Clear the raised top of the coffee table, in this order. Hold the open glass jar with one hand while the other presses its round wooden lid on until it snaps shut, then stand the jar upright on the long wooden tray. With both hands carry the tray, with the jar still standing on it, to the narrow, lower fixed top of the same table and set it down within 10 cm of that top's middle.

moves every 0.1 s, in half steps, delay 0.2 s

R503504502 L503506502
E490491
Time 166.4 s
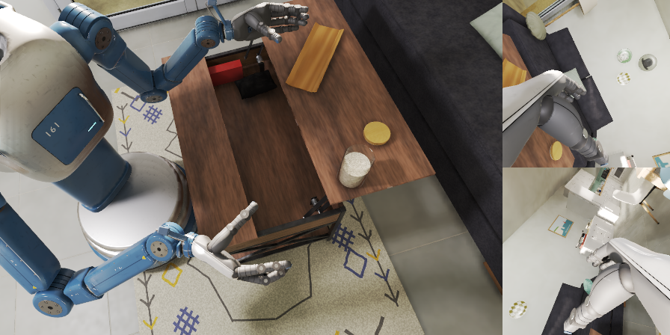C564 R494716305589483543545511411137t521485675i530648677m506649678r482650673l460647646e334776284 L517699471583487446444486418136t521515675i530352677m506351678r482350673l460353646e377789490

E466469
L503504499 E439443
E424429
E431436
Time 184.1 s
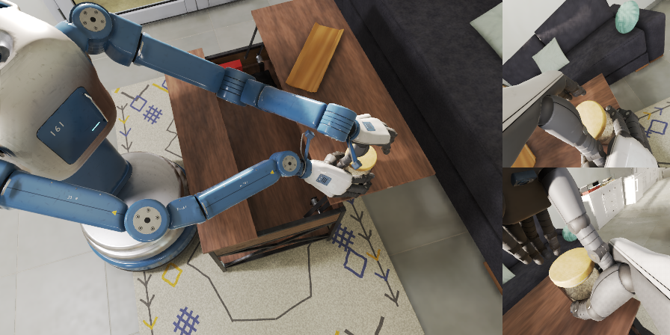C564 R569773380563557553565500424093t521515677i529631680m505628678r483626673l460630654e414724322 L572754379500600500406500465136t522521673i530352677m505343673r482344669l462353645e470739444

Lt497511492i500498498l499495497
Lt499510493l499495497
Lt491508494
Rr500501500 Lt491506495
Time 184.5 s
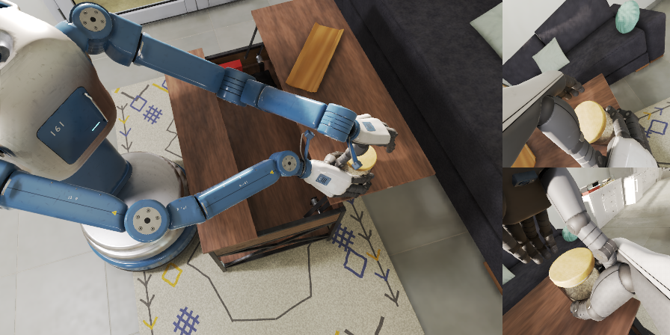C564 R568773380563557553564499423093t521515677i529631680m505628678r483626673l460630654e414724322 L572755379500600500406500465136t523526669i530343672m505341672r482341668l462349643e470739444

Lt498506497
Lt499505497
Lt501505498
Rt501523498r500499500 Lt501503498
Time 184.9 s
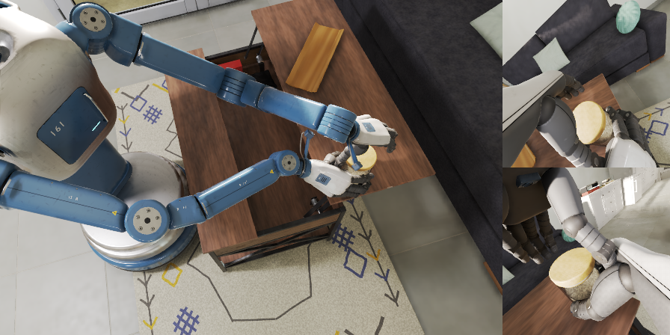C564 R568773380564557552564499423093t521515677i529631680m505628678r482626673l460630654e413725322 L572755379500600500407501464136t521526667i530343671m505341672r482341668l461346641e470739443

Lt501503498
Lt503504498
Lt502504498
Ri500495501r500501500 Lt496505498
hold
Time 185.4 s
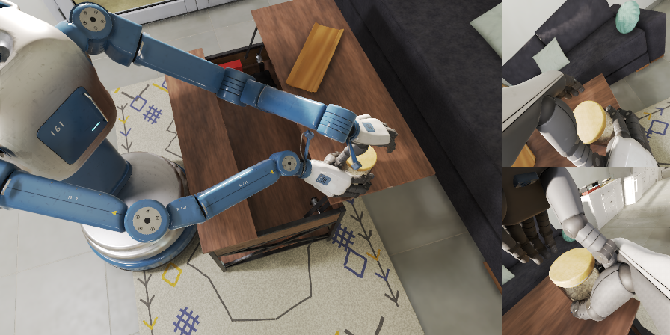C564 R568773380563557553564499423093t521515677i529631680m505628678r483626673l460630654e414724322 L572755379500600500406500465136t523525666i530343671m505341672r482341668l461346641e470739444

Lt501506499
Lt499506499
Rr500499500
R502502502500498502500 Lt494506498
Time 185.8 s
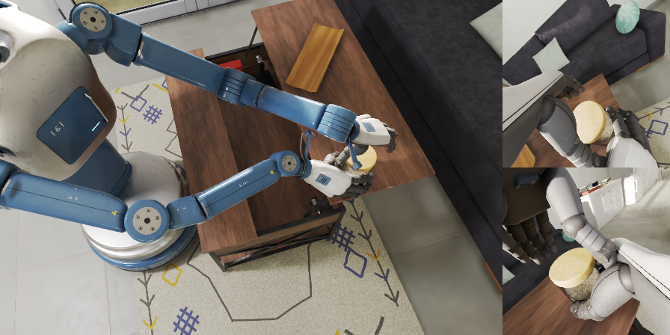C564 R568773380563557552564499423093t521515677i529631680m505628678r482626673l460630654e414724322 L572755379500600500406500465136t523526667i530343671m505341672r482341668l461346641e470739443

Lt501507497
Lt500506497
Rr500501500 Lt495506497
Lt501506498
Lt500506498
Lt500506498
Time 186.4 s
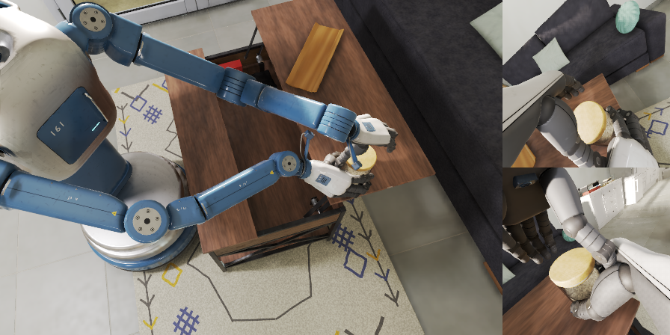C564 R568773380563557553565499424093t521515677i529631680m505628678r483626673l460630654e413724321 L572755379500600500406500465136t523527667i530343671m505341672r482341668l461346641e470739444

Rr500499500 Lt498505497
Lt501506497
Lt500505497
Lt498505498
Rt501523498r500501500 Lt494504498
Lt501506498
Lt500506498
Lt498505497
Rr500499500 Lt501506497
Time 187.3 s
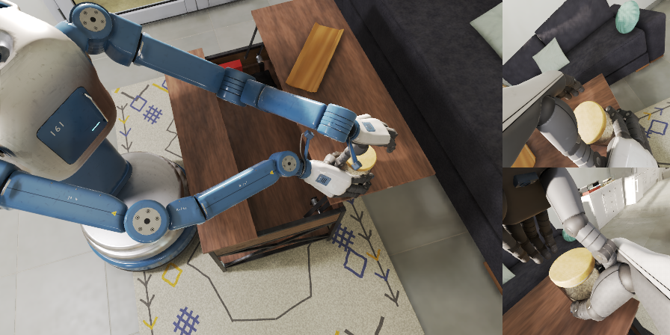C564 R568773380563557553565499424093t521515677i529631680m505628678r483626673l460630654e413724321 L572755379500600500406500465136t523526668i530343671m505341672r482341668l461346641e470739443

hold
Lt499506498
L500498500t497505498
Rr500501500 L500482500t501506498
L499462504t500505497
L495444524500504502500t498506497
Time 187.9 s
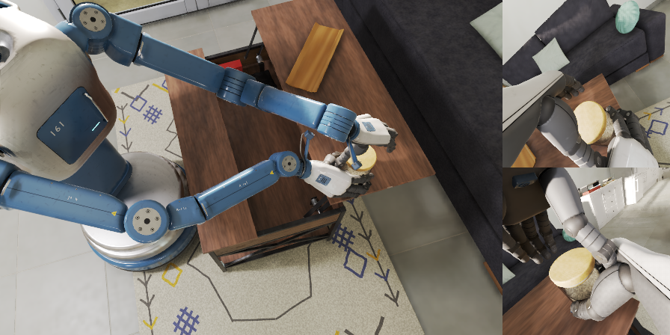C564 R568773380563557553565499424094t521515677i529631680m505628678r483625673l460630654e413724321 L572755379500600500406500465136t524527667i530343671m505341672r482341668l461346641e470739444

R504504503 L493442545500508502500t501506497e515476536
Rt501523498r500499500 L492464580500512502500t499504498
L492488600500514502500t495495503
L491504613499514504500t497494504
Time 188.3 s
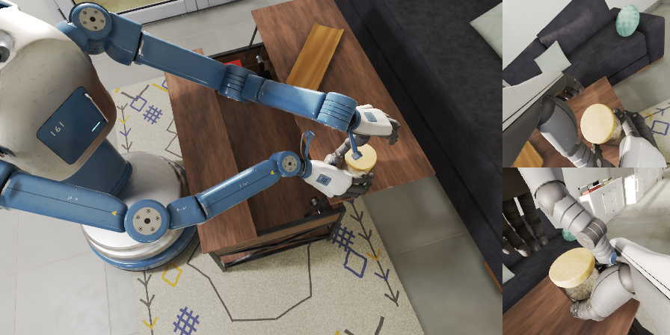C564 R568773379563557553565500424093t521515677i529631680m505628678r482626673l460630654e414724322 L571746381501600501406501466136t524530666i530343671m505342672r482341668l461346641e472736447

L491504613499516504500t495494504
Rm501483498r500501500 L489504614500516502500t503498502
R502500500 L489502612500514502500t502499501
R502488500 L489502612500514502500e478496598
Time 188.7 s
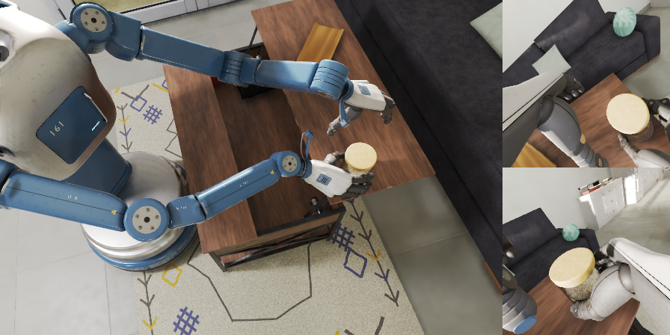C564 R569773380563557553565500424093t521515677i529631680m505628678r483625673l460630654e414724322 L569743404500600501403500477136t520526669i530343671m505342672r482341668l461346641e470739466

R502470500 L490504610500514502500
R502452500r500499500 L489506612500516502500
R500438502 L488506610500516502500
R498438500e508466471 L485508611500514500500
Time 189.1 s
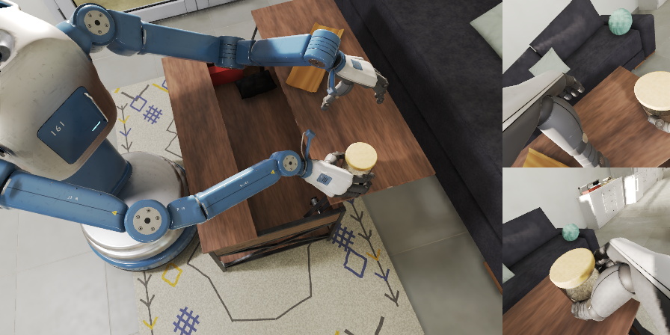C564 R569772380562558553565500424094t519515677i529631680m505628678r482626673l460630654e414723321 L567743424500600500401500487136t522525670i530343671m505342672r482341668l461346641e463741488

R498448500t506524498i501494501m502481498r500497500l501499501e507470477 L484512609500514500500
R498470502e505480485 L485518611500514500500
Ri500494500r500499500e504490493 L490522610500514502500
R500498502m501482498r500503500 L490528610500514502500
